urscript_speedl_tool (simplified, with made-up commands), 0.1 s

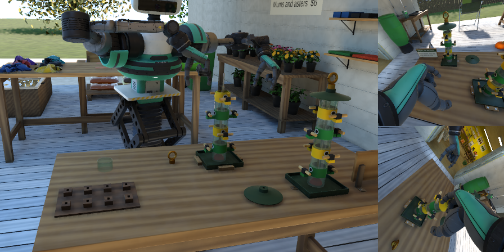R 45 236 1273, 7 97 -22, 96 -1 26, 46, tips 15 4 124, 17 87 126, 7 44 74, -10 40 66, -21 39 59. L 324 266 1406, -32 90 -31, -69 0 72, 47, tips 15 -5 124, 15 -89 126, 6 -44 74, -10 -40 66, -21 -39 59. Base. Camera 546, 1 31 95, 100 -3 0

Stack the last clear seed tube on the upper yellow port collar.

right: speedl(in_tool([-0.020, -0.249, 0.100, 0.02, 0.71, 0.00]), a=5)
right: rq_move(131)
right: set_thumb([0.000, 0.000, 0.000])
right: set_index([0.000, 0.000, 0.000])
right: set_middle([0.000, 0.000, 0.000])
right: set_ring([0.000, 0.000, 0.000])
right: set_little([0.000, 0.000, 0.000])
left: speedl(in_tool([0.000, 0.000, 0.000, 0.00, 0.00, 0.00]), a=5)
left: rq_move(132)
left: set_thumb([0.000, 0.000, 0.000])
left: set_index([0.000, 0.000, 0.000])
left: set_middle([0.000, 0.000, 0.000])
left: set_ring([0.000, 0.000, 0.000])
left: set_little([0.000, 0.000, 0.000])
set_base([0.000, 0.000, 0.00])
